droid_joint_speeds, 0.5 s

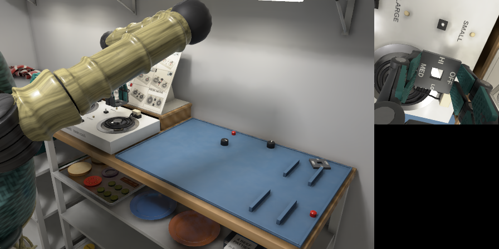R joints 112 15 72 104 -71 -75 -7, 641 133 993, 0 0 -100, 100 0 0, 56. Torso joints 615. Base. Camera -146 -884 1444, 71 58 -41, 63 -77 0

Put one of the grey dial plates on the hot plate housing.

[-0.08, -0.25, -0.01, -0.14, -0.04, 0.06, 0.11, 0.59, 0.001, 0.000, 0.000, 0.000]
